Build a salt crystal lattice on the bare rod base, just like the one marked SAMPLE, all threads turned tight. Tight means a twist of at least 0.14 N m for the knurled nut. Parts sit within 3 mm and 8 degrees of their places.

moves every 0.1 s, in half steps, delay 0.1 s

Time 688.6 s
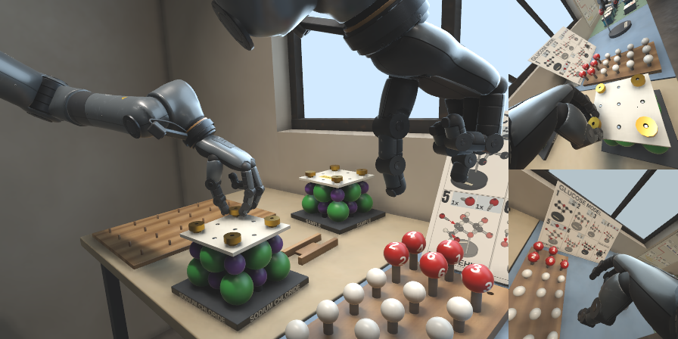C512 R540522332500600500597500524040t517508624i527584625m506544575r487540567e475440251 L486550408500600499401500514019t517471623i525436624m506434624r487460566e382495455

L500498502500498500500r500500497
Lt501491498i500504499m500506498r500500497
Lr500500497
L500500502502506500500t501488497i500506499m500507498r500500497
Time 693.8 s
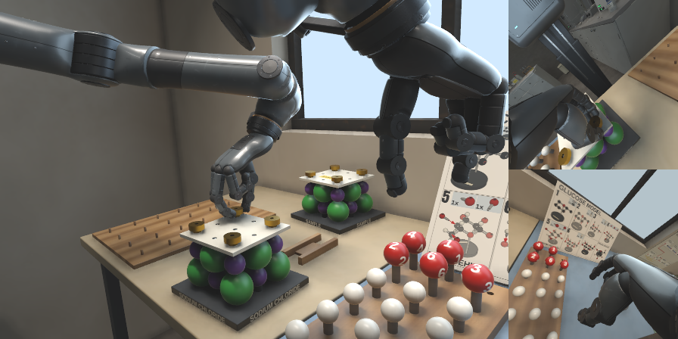C512 R540522332500600500597500524040t517508624i527584625m506544575r487540567e475440251 L487550409500600500582500557021t517471623i525433625m506435624r487459558e425479428

L496500502500404500500t500503500i500497500m500497500e441510578
L496500502498390502500
L498500500498388500500
L498500500498386500500t500501500m500499500r500501504e406502577
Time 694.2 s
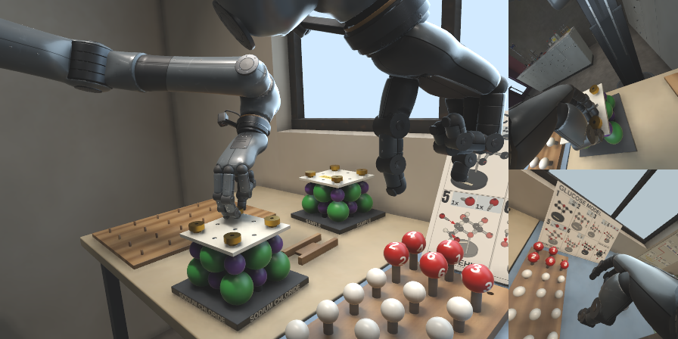C512 R540522332500600500597500524040t517508624i527584625m506544575r487540567e475440251 L486550409500600501532499595026t517474623i526430625m506432624r487459558e414481442

L498500500500388500500i500501500r500501506
L496500498500398500500m500499500r500501506
L496500496498408498500r500500504
L498502496498414498500t500497500i500505499m500503500r500500503e442506523
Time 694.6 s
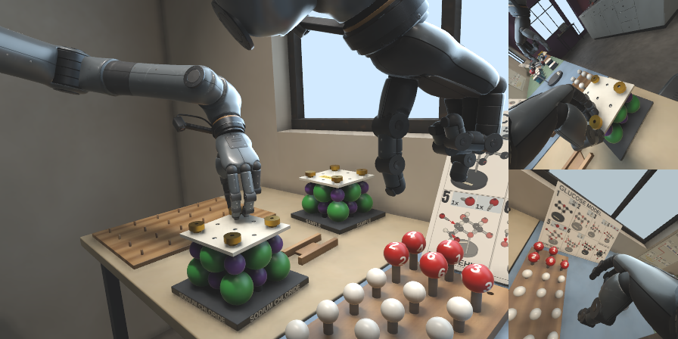C512 R540522332500600500597500524040t517508624i527584625m506544575r487540567e475440251 L486550409499600502454498589028t517475623i526430625m506431624r487460563e396480455

L498502496498416498500t500495500i499507499m500505500e444546507
L498502496500416498500
L500500498500420498500t500496500i500499500m500504500
L500500500500432498500t500498499i500501499m500502499
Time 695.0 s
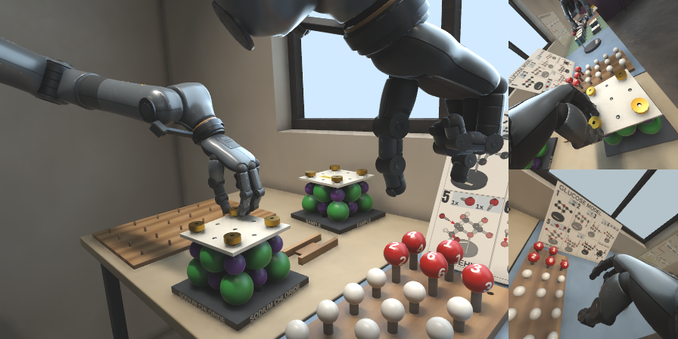C512 R540522332500600500597500524040t517508624i527584625m506544575r487540567e475440251 L486550409499600500410499544020t517472624i525435625m506434625r487460566e385486458

L500500500502452498500t501491497i500505499m500505498r500499498
L500500500502478500500t502484495i499509498m500507497r500500497
L502500500t502486496
Lt502490497i500506498m500505498r500500497
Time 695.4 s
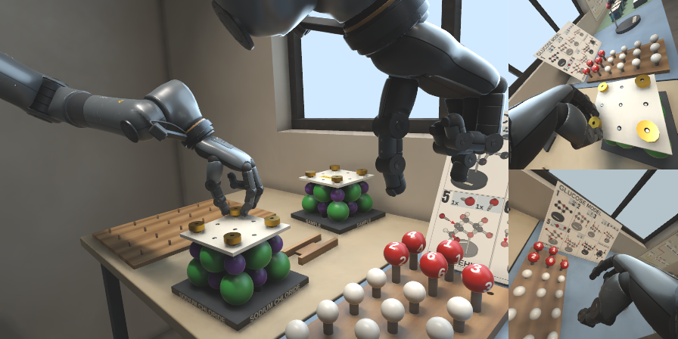C512 R540522332500600500597500524040t517508624i527584625m506544575r487540567e475440251 L486550409500600499400500510018t517470623i525435624m506435624r487460564e382494455

Lr500500497
L500500500500512500500t502487497i500506498
L500500500500534500500r500500497
L498500500500558500500
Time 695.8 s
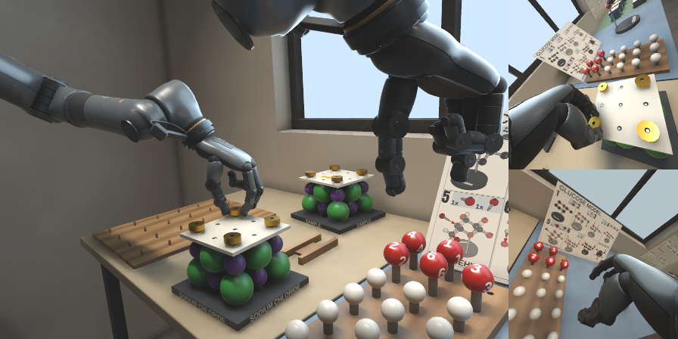C512 R540522332500600500597500524040t517508624i527584625m506544575r487540567e475440251 L486550409500600500401500513018t517471623i525436624m506436624r487460561e383494455

L498500502500574500500t501488497r500499497
L500500502500582500500t501486496i499508498m500506498
L500500502500584500500t501485495m500507497
L502500502500586500500r500499499
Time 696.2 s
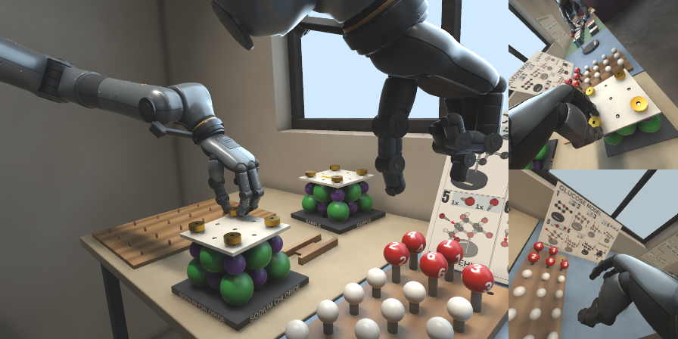C512 R540522332500600500597500524040t517508624i527584625m506544575r487540567e475440251 L486550409499600501420499560017t518470623i525435624m506436624r487459558e387482458

L502500502500592500500i499509497
L502500502498602500500r500499499
L502500500498608502500
L502498500500612502500
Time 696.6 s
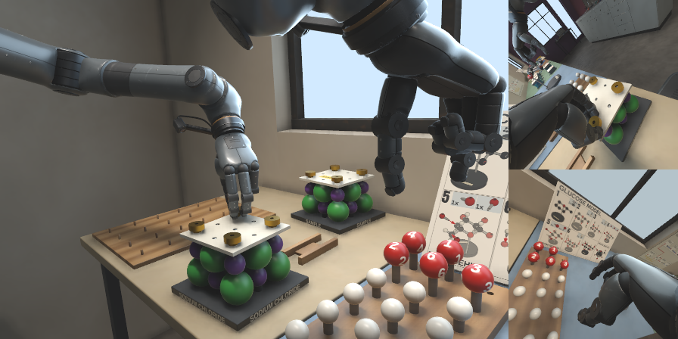C512 R540522332500600500597500524040t517508624i527584625m506544575r487540567e475440251 L486550409500600501476500597017t518469623i525435624m506436624r487458557e400481453

L502498500502614500500
L502500500502614500500e590484410
L500498498502604502500t500491498i500506499m500504499
L500498500502582502500t500499500i500501500m500501500
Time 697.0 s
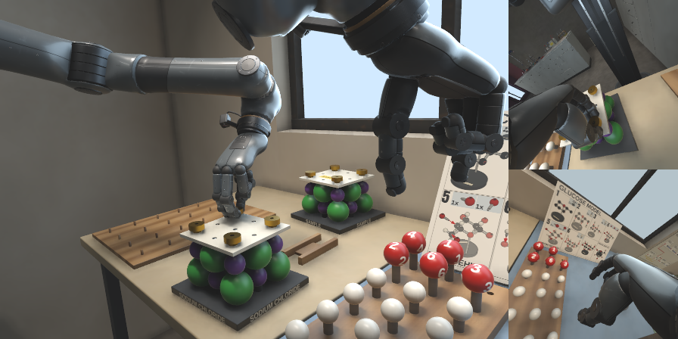C512 R540522332500600500597500524040t517508624i527584625m506544575r487540567e475440251 L486550409501600500555500583017t518469623i525435624m506436624r486458556e418481437

L500498500502548502500t500501500i500499500m500499500
L500500500502498502500t500501500i500499500m500499500
L498500500502452500500t499502500i500498500m500498500e479502536
L498500500502416500500m500498500
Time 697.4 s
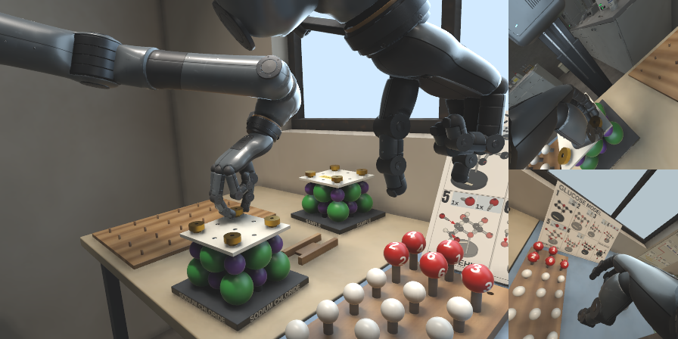C512 R540522332500600500597500524040t517508624i527584625m506544575r487540567e475440251 L487550409500600500580500560021t518471623i525433625m506434624r486458556e425480428

L496502502500396502500
L496500502498388500500e411514588
L496500500498388500500i500501500
L496500500498386500500t500501500r500500501
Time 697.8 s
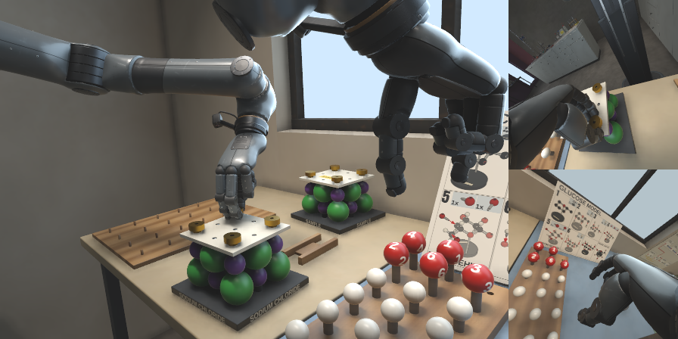C512 R540522332500600500597500524040t517508624i527584625m506544575r487540567e475440251 L487550409500600501522499598024t517473623i525431625m506432624r486458556e411482444

L496500500500390500500e415490558
L496500498500402500500
L498500498498410498500t499500500m500501500r500502506
L498502496498412498500t499496500m500505500r500502510e443538511
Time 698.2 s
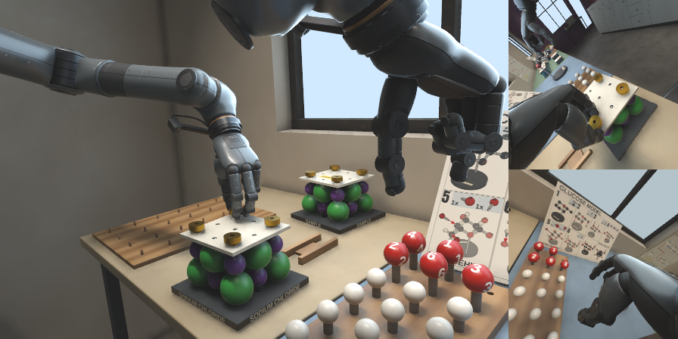C512 R540522332500600500597500524040t517508624i527584625m506544575r487540567e475440251 L486550409499600502446498584024t517473623i525432625m506432625r487458557e394480456

L498502496498412498500e445570495
L498502496500414498500t500496500m500504500r500500504
L500500496500428498500t501496499i500503499m500501499
L502500496500452498500t502490497i500506498m500505497r500500497
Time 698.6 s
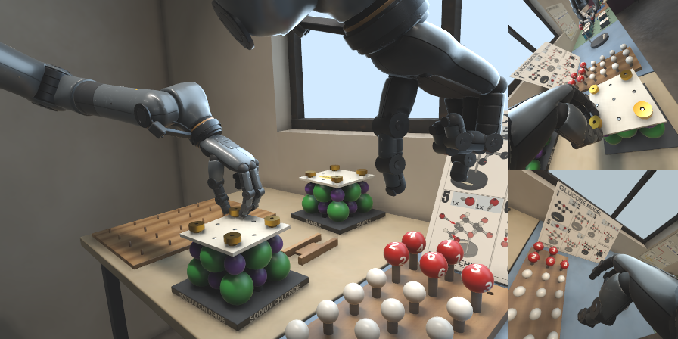C512 R540522332500600500597500524040t517508624i527584625m506544575r487540567e475440252 L486550409499600500406499535021t516471624i525432625m506435625r487460567e383490456

L500500496502496498500t503483495i499509498m500508496
L500500498502540500500t503483495r500500497
L500500500500570500500t503483495m500508497r500500497
L500500500500582500500t502486496m500507498r500500497
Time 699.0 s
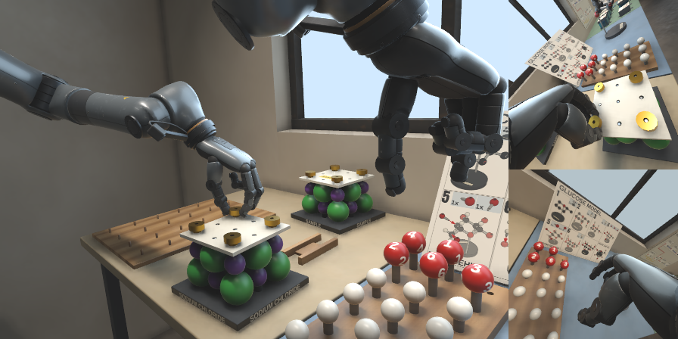C512 R540522332500600500597500524040t517508624i527584625m506544575r487540567e475440252 L486550409500600500404499529018t516470623i525434624m506437624r487460564e383491456

L500500500500584500500t502484495i499508498r500500497
L500498500500584500500r500500497
L500498500500588500500m500507497
L500498498500598502500r500499497
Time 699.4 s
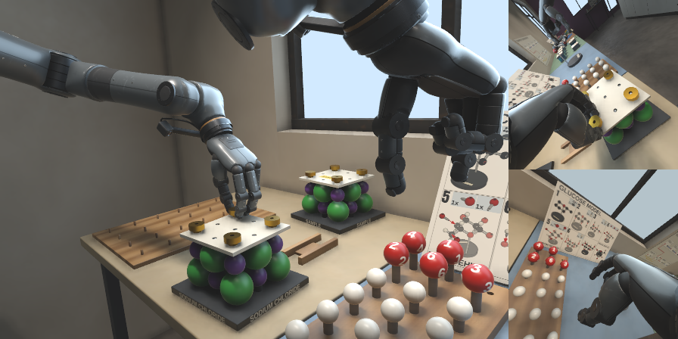C512 R540522332500600500597500524040t517508624i527584625m506544575r487540567e475440251 L486550409500600501438499579017t517470623i525434624m506437624r487460560e391481457

L500498498500608502500
L500498498498612500500
L500498498500612500500i499509498r500499499
L498498498502614500500e593478415
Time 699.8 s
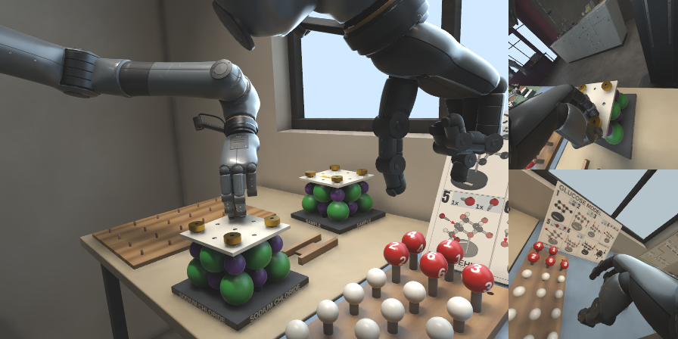C512 R540522332500600500597500524040t517508624i527584625m506544575r487540567e475440251 L486550409500600500510500599017t517470623i525434624m506437624r487459557e408483446

L498498500502610502500t501488497i499507498m500505498
L500498500502590502500t500496499i500502499m500502499
L498498500502560500500t500501500i500499500m500499500r500501500
L498498502502512500500i500498500m500498500e509492491
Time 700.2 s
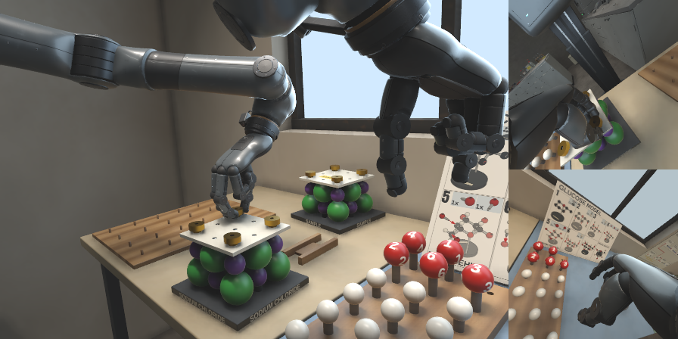C512 R540522332500600500597500524040t517508624i527584625m506544575r487540567e475440251 L487550409500600499577501564018t517470623i525434624m506437624r487458557e424479429

L498500504504466500500t500501500i500498500m500497500
L496500504502424500500t500502500i500497500m500497500
L496500502500398500500
L496500502500388502500i500499500e417510588
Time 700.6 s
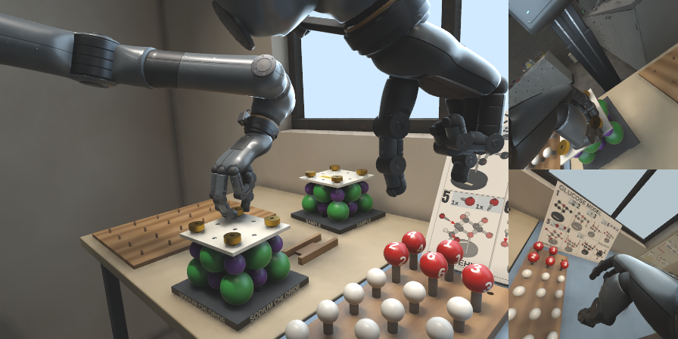C512 R540522332500600500597500524040t517508624i527584625m506544575r487540567e475440251 L487550409500600501564499577023t516473623i525431625m506434624r487459557e421479434

L496500502498388500500t500501500i500501500m500498500r500500502
L496500500498388500500t500501500i500501500m500498500r500501505e406498575
L498500500500388500500t500502500r500502506
L498500498500398498500r500501506
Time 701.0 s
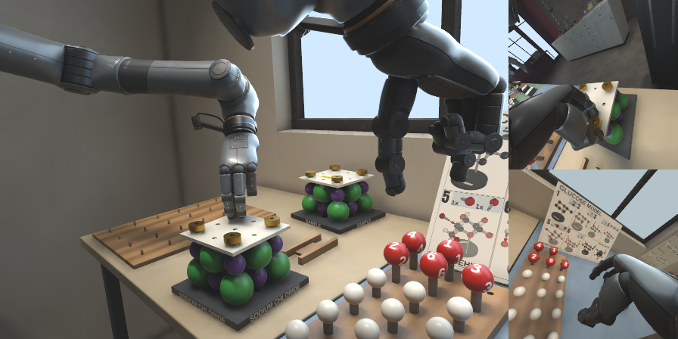C512 R540522332500600500597500524040t517508624i527584625m506544575r487540567e475440252 L486550409499600501487499599026t517474623i526431625m506432624r487459559e403480451

L498500498498410498500m500499500r500500505
L498500496498416498500t500496500m500504500r500499504e444510521
L498502496498416498500e444548507
L498502496500414498500t500496500m500504500
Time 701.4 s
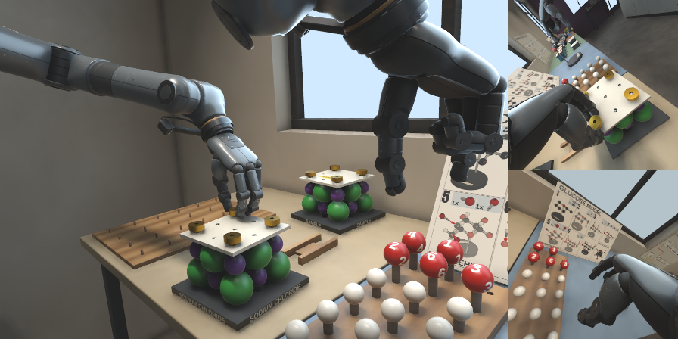C512 R540522332500600500597500524040t517508624i527584625m506544575r487540567e475440251 L486550409498600501427498568027t517475623i526431625m506432624r487460566e390479458

L500500496500422498500t500496500m500499500
L502498496500434496500i500502500m500502500
L502498498500456498500t501491498i500505499m500505499r500500498
Lt502485495i499508498m500508497r500500497
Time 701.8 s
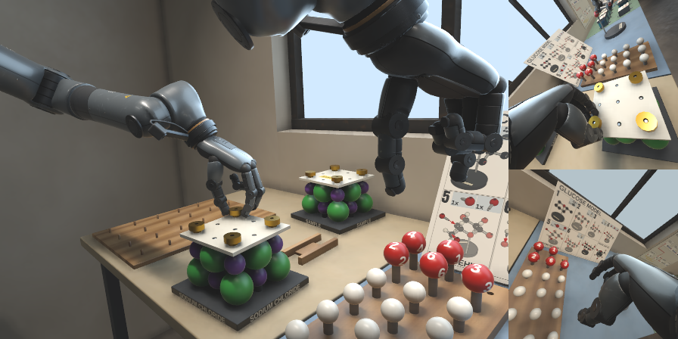C512 R540522332500600500597500524040t517508624i527584625m506544575r487540567e475440251 L486550409499600499402499518022t516471624i525431625m506434624r487460567e383491456

L502498498502496498500t503484495i499507498m500507497
Lt503482494i499508498m500508497r500500497
Lt503483495r500500497
Lr500500497
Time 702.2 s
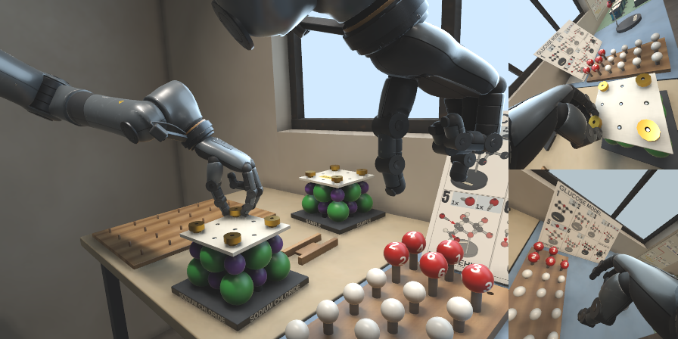C512 R540522332500600500597500524040t517508624i527584625m506544575r487540567e475440252 L486550409500600500400500510017t516469623i525434624m506437624r487460563e383493455

L502498498500516500500r500500497
L500498498500540500500r500500497
L500498498500560500500
L500498498500574500500r500499498
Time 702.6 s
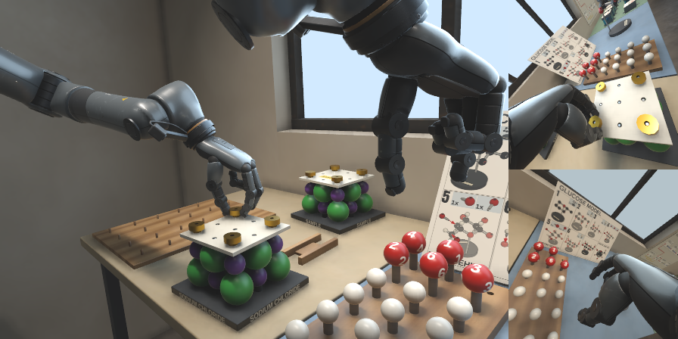C512 R540522332500600500597500524040t517508624i527584625m506544575r487540567e475440252 L486550409499600500403499523017t516470623i525434624m506437624r487459560e383490456

L500498500500580500500
L500498500500582500500
L500498500498582500500r500499499
L500498500498588500500
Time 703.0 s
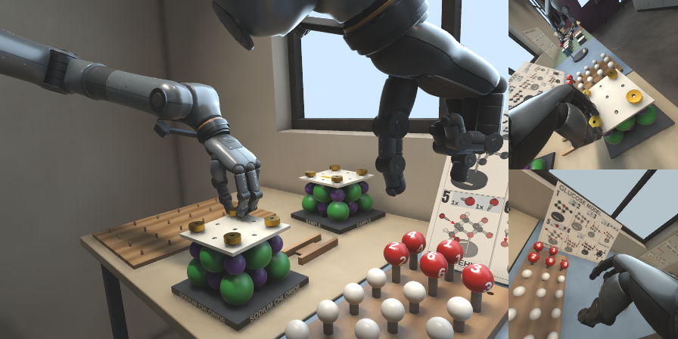C512 R540522332500600500597500524040t517508624i527584625m506544575r487540567e475440251 L486550409500600501431499572017t517469623i525434624m506437624r487459558e391479458

L500498498500600500500
L500496498500610502500
L500496498500612502500
L500498498500614502500
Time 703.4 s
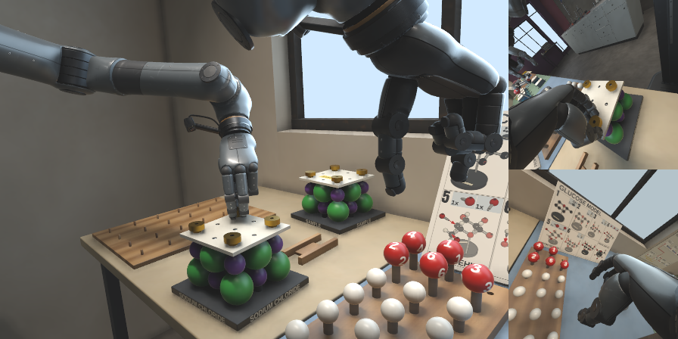C512 R540522332500600500597500524040t517508624i527584625m506544575r487540567e475440251 L486550409500600501496499600017t517469623i525434624m506437624r487458557e405481449

L500496498502614500500e587486412
L498496498502604502500t500490497i500505499m500504499
L498496498502582502500t500498500i500501500m500501500
L498496500502548502500t500501500i500499500m500499500
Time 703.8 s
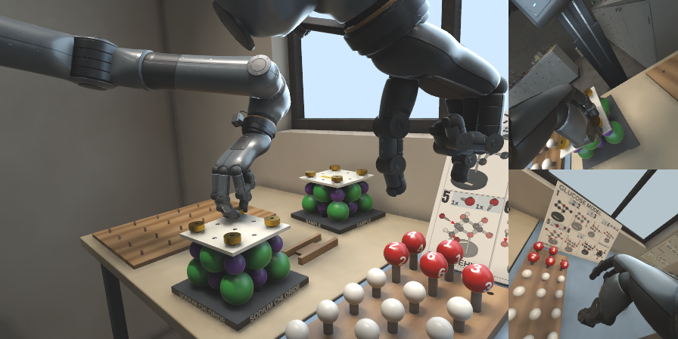C512 R540522332500600500597500524040t517508624i527584625m506544575r487540567e475440251 L487550409501600499570500572017t517469623i525434624m506437624r487458557e422479432

L498496500502498502500t500501500i500499500m500498500
L496498502502452502500t500502500i500498500m500497500e477500536
L496502502502416500500t500502500i500497500m500497500
L496502504500396500500t500502500i500498500
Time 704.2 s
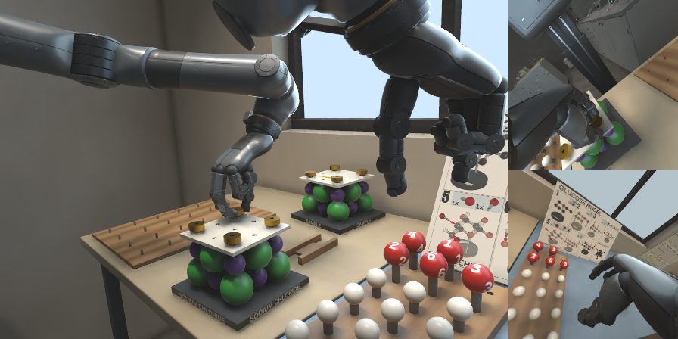C512 R540522332500600500597500524040t517508624i527584625m506544575r487540567e475440251 L487550408500600500572500569022t517472624i525432625m506435625r487458557e423479431

L496500502498388500500i500501500e413510588
L496500500498386500500t500501500m500498500
L494500501498386500500t500502500i500501500m500498500r500501505
L496502500500390500500m500498500r500502506e417490558
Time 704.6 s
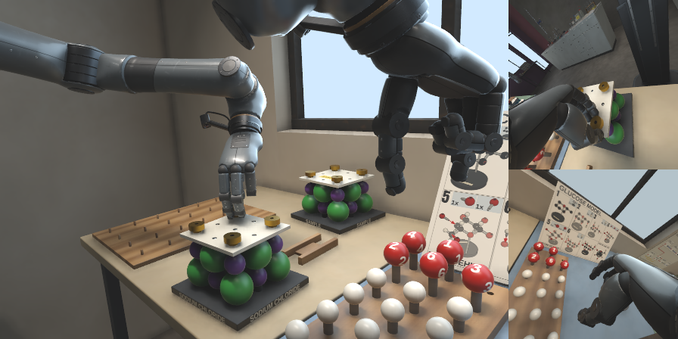C512 R540522332500600500597500524040t517508624i527584625m506544575r487540567e475440252 L487550409500600501502499600025t517474624i526431625m506433624r487458557e407481448

L498500500500402500500r500502507
L498500498498412500500t500499500i500501500m500501500r500501506
L496502496498416498500t500494500i500505500m500505500e443530515
L495502494498416498500e444564501
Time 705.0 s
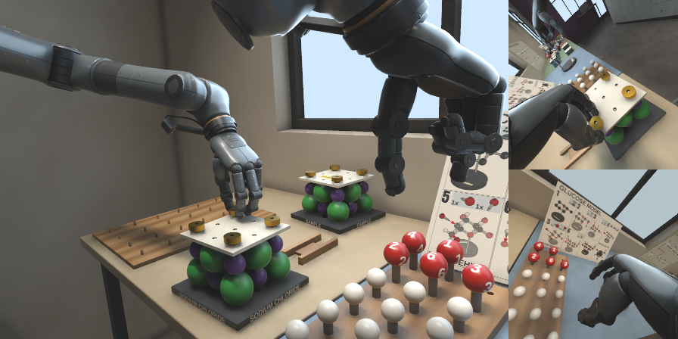C512 R540522332500600500597500524040t517508624i527584625m506544575r487540567e475440251 L486550409499600501434498575027t517475624i525431625m506431624r487460565e392478457

L498502496500416498500t500498500i500505500m500505500
L500498498500426498500t501496499i500501499m500501499
L502500498500440498500t502490497i500504499m500505498r500500498
L500500500502464498500t502483495i500506498m500508496r500500497
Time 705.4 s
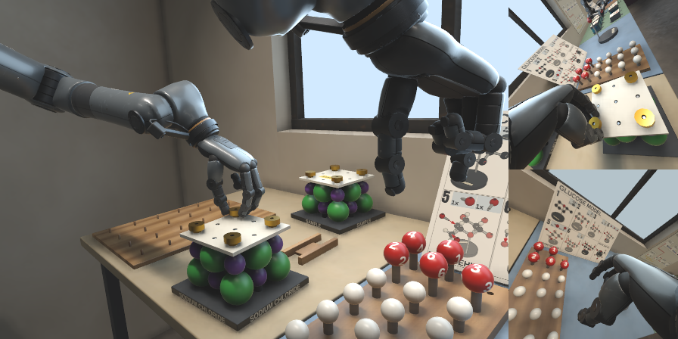C512 R540522332500600500597500524040t517508624i527584625m506544575r487540567e475440251 L486550408499600499403499526020t516472624i525436625m506434625r487460567e384490456

Lt502483495i499507498
Lt502482495i499508498m500509497r500500497
L502498500500500500500r500500497
Lr500500497
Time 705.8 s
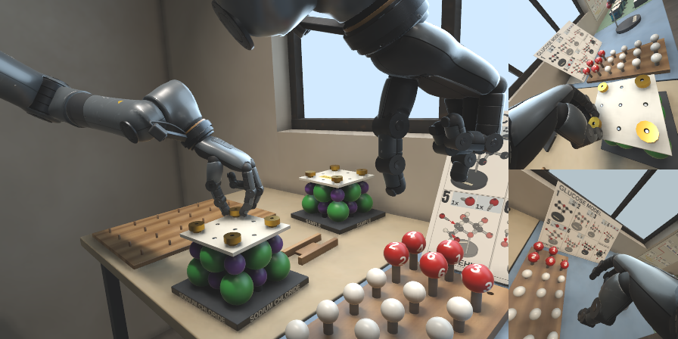C512 R540522332500600500597500524040t517508624i527584625m506544575r487540567e475440251 L486550408500600500401500510017t516470623i525437624m506435624r487460563e382494455

Lr500500497
Lt503480493i499509497m500510496r500500497
L500500500500510500500t503476491i499510496m500512495
L500500500500520500500t503475491i499511496r500499498
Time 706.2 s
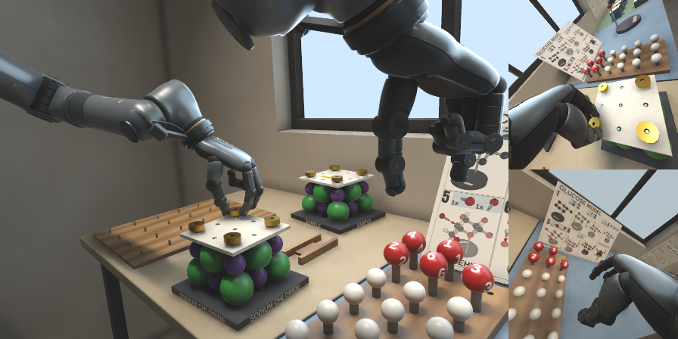C512 R540522332500600500597500524040t517508624i527584625m506544575r487540567e475440251 L486550408500600500401500510017t516470623i525437624m506436624r487460560e383494455

L500500502500534500500
L500500502500546500500r500499499
L500500502500550500500
L500500502500550500500r500499499
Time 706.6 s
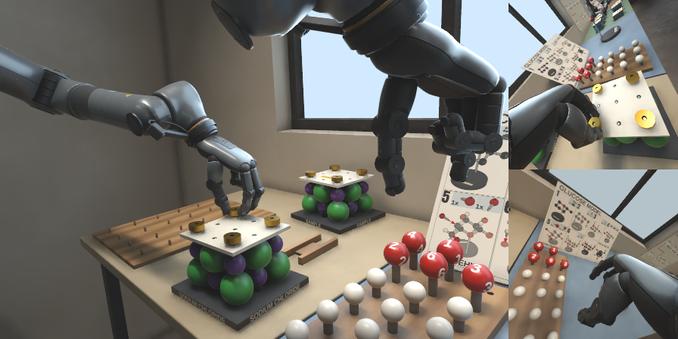C512 R540522332500600500597500524040t517508624i527584625m506544575r487540567e475440251 L486550408500600500406500533017t516470623i525437624m506436624r487459558e384489457

L500500502500552500500
L502500504500552500500
L502500502500552500500
L502500502500552500500
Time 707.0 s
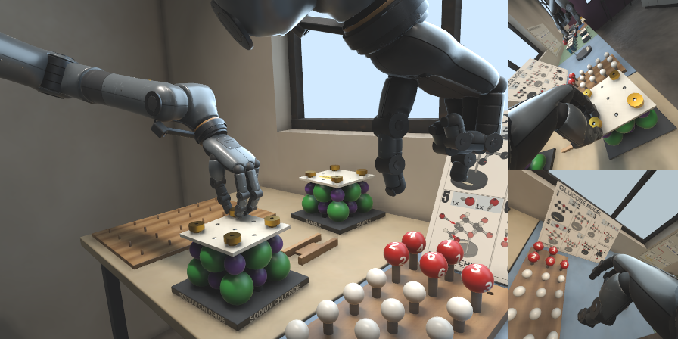C512 R540522332500600500597500524040t517508624i527584625m506544575r487540567e475440251 L486550409500600500425500566016t517470623i525437624m506436624r487458557e389481458

L502500502500552500500
L502500502500552500500
L502498502500552500500
L502498502500552502500
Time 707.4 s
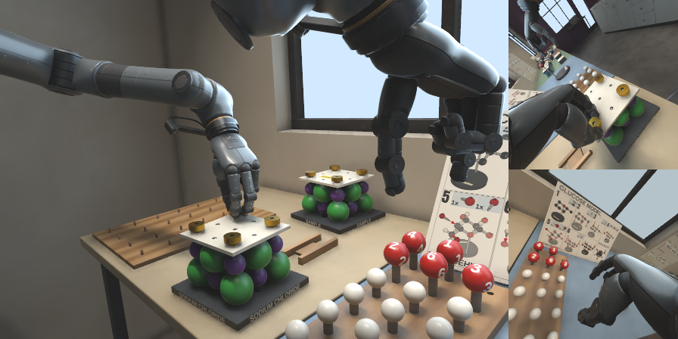C512 R540522332500600500597500524040t517508624i527584625m506544575r487540567e475440251 L486550409500600500455500589016t517470623i525437624m506436624r487458557e395481455

L502500502500552502500
L502500500500552500500e546498472
L502500500500552500500
L502500500500552500500
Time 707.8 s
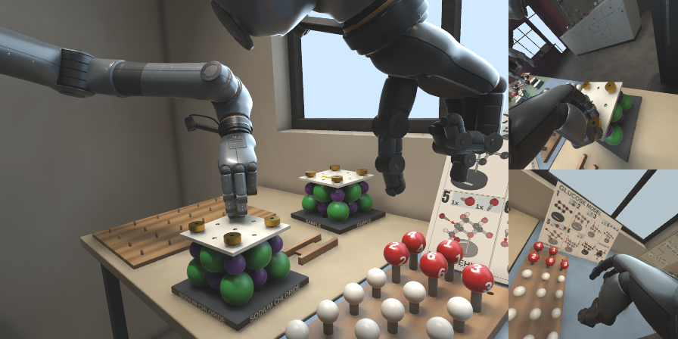C512 R540522332500600500597500524040t517508624i527584625m506544575r487540567e475440251 L486550409500600500492500600016t517470623i525437624m506436624r487458557e403482450

L502500500500552500500
L502500500500552500500
L502500500502552500500
L502500500502552502500
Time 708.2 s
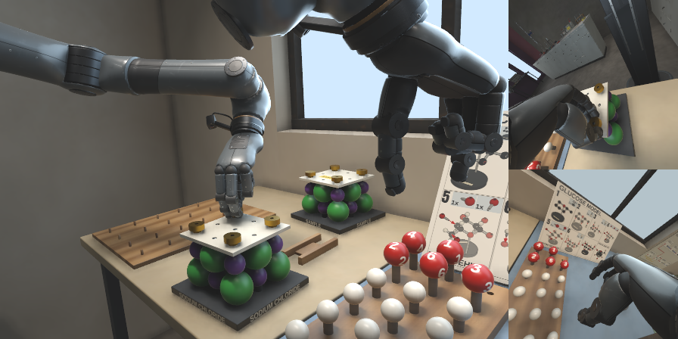C512 R540522332500600500597500524040t517508624i527584625m506544575r487540567e475440251 L486550409500600500529500596016t518469623i525437624m506436624r487458557e412482443

L502500500502554502500e546486452
L500500500500554500500t499477491r500499500
L500500502500554500500
L500500500502550500500t496477492
